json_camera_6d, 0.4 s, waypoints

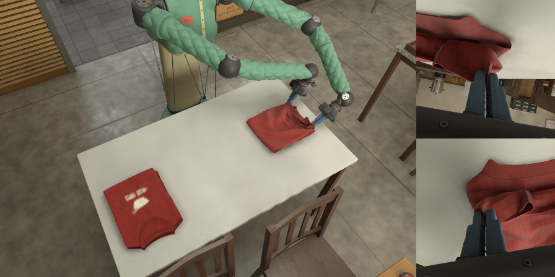R 486 -225 1851, -37 70 61, 48 70 -52, 4. L 593 -84 1746, -75 63 17, 48 71 -52, 4. Base. Camera 1430, -1 -59 -81
{"right": {"position": [0.486, -0.225, 1.851], "rotation": [0.797, -0.100, 0.595, 0.479, 0.705, -0.523], "gripper": 0.004}, "left": {"position": [0.593, -0.084, 1.746], "rotation": [0.448, 0.310, 0.839, 0.480, 0.708, -0.518], "gripper": 0.004}, "base": [0.000, 0.000, 0.000]}

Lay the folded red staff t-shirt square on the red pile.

{"right": {"position": [0.486, -0.222, 1.855], "rotation": [0.813, -0.134, 0.567, 0.480, 0.707, -0.520], "gripper": 0.015}, "left": {"position": [0.594, -0.080, 1.750], "rotation": [0.446, 0.311, 0.839, 0.480, 0.709, -0.517], "gripper": 0.019}, "base": [0.000, 0.000, 0.000]}
